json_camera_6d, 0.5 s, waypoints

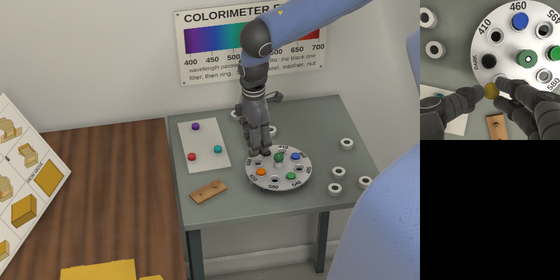R 120 15 1733, 4 76 65, 35 60 -72, 13, tips 0 -19 176, 15 17 178, -15 16 177. Camera 1226, -5 -77 -64
{"arm": {"position": [0.120, 0.015, 1.733], "rotation": [0.937, -0.257, 0.236, 0.346, 0.600, -0.721], "gripper": 0.013, "thumb": [0.000, -0.019, 0.176], "index": [0.015, 0.017, 0.178], "middle": [-0.015, 0.016, 0.177]}}

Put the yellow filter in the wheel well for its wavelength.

{"arm": {"position": [0.172, 0.080, 1.681], "rotation": [0.937, -0.260, 0.233, 0.345, 0.588, -0.731], "gripper": 0.000, "thumb": [0.000, -0.013, 0.174], "index": [0.015, 0.011, 0.176], "middle": [-0.015, 0.012, 0.176]}}
